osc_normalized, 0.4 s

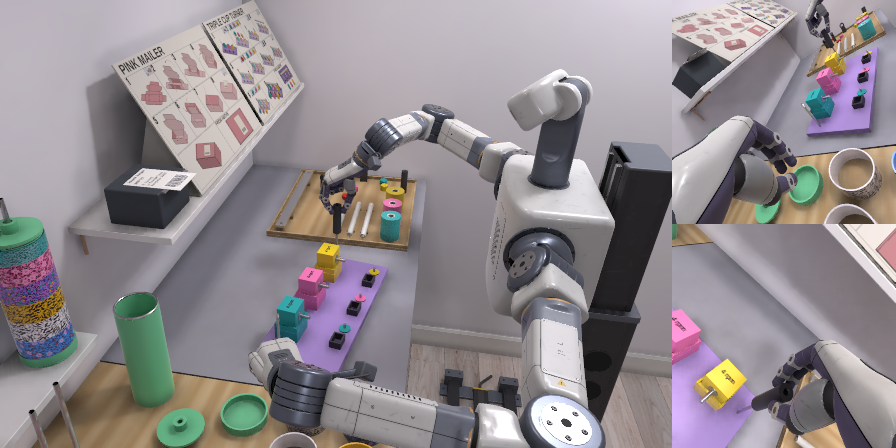R 507 -169 186, 2 0 -100, 99 10 2, 14, tips 16 32 124, 24 61 125, 7 61 125, -10 42 56, -22 41 51. L 489 424 172, 17 -29 -94, -47 81 -34, 5, tips 15 -37 124, 24 -57 125, 6 -56 126, -10 -40 66, -22 -39 60. Base. Camera 290 1060 861, 15 -85 -50, -98 -18 1

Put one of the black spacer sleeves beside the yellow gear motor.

[-0.001, -0.005, -0.361, 0.000, 0.000, 0.000, 1.00, 0.000, 0.000, 0.000, 0.000, 0.000, 0.000, 0.000, 0.000, 0.000, 0.000, 0.000, 0.000, 0.000, 0.000, 0.000, 0.000, 0.000, 0.000, 0.000, 0.000, 0.000, 0.90, 0.000, 0.000, 0.000, 0.000, 0.000, 0.000, 0.000, 0.000, 0.000, 0.000, 0.000, 0.000, 0.000, 0.000, 0.000, 0.000, 0.000, 0.000]
